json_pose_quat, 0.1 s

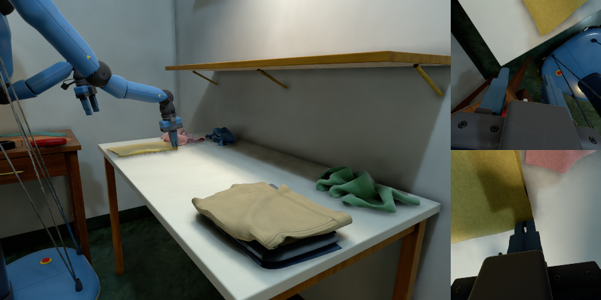R 643 -143 32, 17 -2 -99, 98 -14 17, 4. L 365 131 187, 21 0 -98, -75 -64 -16, 49. Base. Camera -58 -1331 350, 63 74 -25, 76 -65 0
{"right": {"position": [0.643, -0.143, 0.032], "rotation": [0.063, 0.753, 0.653, 0.057], "gripper": 0.004}, "left": {"position": [0.365, 0.131, 0.187], "rotation": [0.043, -0.902, 0.420, -0.096], "gripper": 0.049}, "base": [0.000, 0.000, 0.000]}

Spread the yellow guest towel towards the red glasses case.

{"right": {"position": [0.642, -0.151, 0.027], "rotation": [0.064, 0.753, 0.652, 0.057], "gripper": 0.007}, "base": [0.000, 0.000, -0.001]}
